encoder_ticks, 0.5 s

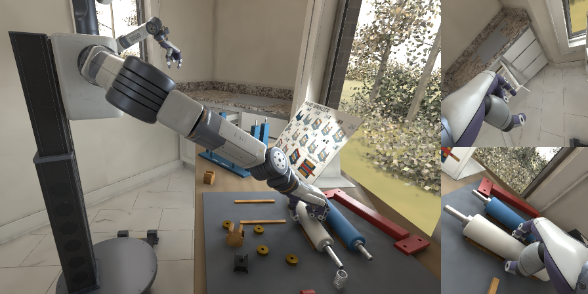R joints 60 85 -92 77 53 -16 51, 510 -664 860, 16 -7 -98, 90 -39 18, 36, tips 15 21 124, 23 72 125, 6 72 125, -10 40 63, -21 39 57. L joints 126 76 -94 119 83 -91 53, 470 350 1221, 0 0 -100, -98 -20 0, 25, tips 15 -19 124, 15 -75 125, 6 -43 74, -10 -41 66, -22 -39 60. Torso joints 727. Base. Camera 30 -1003 1258, 46 81 -35, 88 -48 4
2729,3015,998,2930,2646,1870,2630,36,15,21,124,23,72,125,6,72,125,-10,40,63,-21,39,57,3486,2908,976,3402,2992,1012,2653,25,15,-19,124,15,-75,125,6,-43,74,-10,-41,66,-22,-39,60,727,0,0,2048

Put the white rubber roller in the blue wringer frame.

2769,3059,1031,2978,2736,1808,2523,21,18,55,112,21,53,120,6,54,119,-10,40,58,-21,40,53,3486,2909,976,3402,2992,1013,2653,25,15,-19,124,16,-75,125,6,-43,75,-10,-41,66,-21,-39,60,727,0,0,2048
